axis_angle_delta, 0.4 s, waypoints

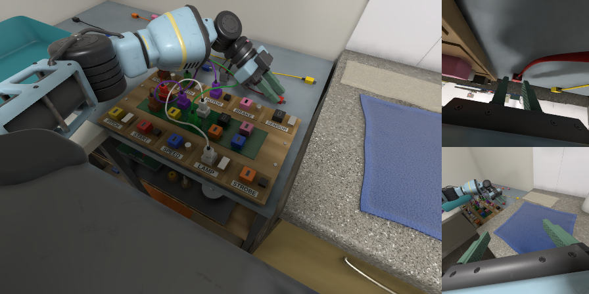R 413 -353 1101, 59 70 -40, 77 -64 1, 110. L 650 103 883, -1 -80 -59, 100 -2 1, 29. Base. Head 28 55. Camera 192 34 1258, 51 27 -82, 47 -88 0

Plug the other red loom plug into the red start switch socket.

right position: 0.0 0.0 0.0; rotation: -0.82 0.48 0.33 0.3
left position: 0.0 -0.1 -0.6; rotation: 0.82 -0.45 -0.35 0.1
base: 0.0 0.0 0.0
